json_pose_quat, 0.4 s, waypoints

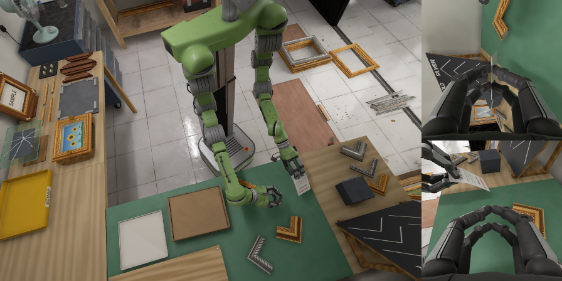R 639 -184 136, 43 69 -58, 85 -53 0, 0, tips 18 -6 146, 18 7 146, -18 6 146, -18 -7 146. L 620 -35 154, 87 -15 -47, -46 7 -88, 0, tips 18 5 146, 18 -6 146, -18 -6 146, -18 6 146. Base. Camera 655 -495 1162, -40 21 -89, 59 80 -8
{"right": {"position": [0.639, -0.184, 0.136], "rotation": [0.223, -0.776, -0.432, -0.402], "gripper": 0.000, "thumb": [0.018, -0.006, 0.146], "index": [0.018, 0.007, 0.146], "middle": [-0.018, 0.006, 0.146], "ring": [-0.018, -0.007, 0.146]}, "left": {"position": [0.620, -0.035, 0.154], "rotation": [0.332, -0.555, 0.654, -0.393], "gripper": 0.000, "thumb": [0.018, 0.005, 0.146], "index": [0.018, -0.006, 0.146], "middle": [-0.018, -0.006, 0.146], "ring": [-0.018, 0.006, 0.146]}, "base": [0.000, 0.000, 0.000]}

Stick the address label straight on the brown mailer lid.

{"right": {"position": [0.638, -0.189, 0.136], "rotation": [0.225, -0.775, -0.431, -0.403], "thumb": [0.018, -0.004, 0.144], "index": [0.018, 0.003, 0.145], "middle": [-0.018, 0.002, 0.145], "ring": [-0.018, -0.004, 0.144]}, "left": {"position": [0.618, -0.040, 0.155], "rotation": [0.333, -0.554, 0.654, -0.393], "thumb": [0.018, -0.004, 0.142], "index": [0.018, 0.008, 0.140], "middle": [-0.018, 0.007, 0.140], "ring": [-0.018, -0.004, 0.141]}, "base": [-0.027, -0.073, -0.057]}
